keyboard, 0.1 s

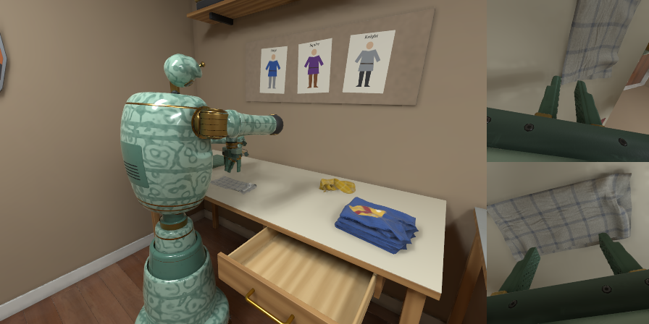R -65 413 1252, 0 100 0, 76 0 -65, 83. L -103 474 1402, -36 83 -43, -54 -56 -63, 21. Base. Camera 1320, 0 29 96, 100 1 0

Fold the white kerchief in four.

R> f5 w1 L> a1 r7 w4 i1 l3 z3
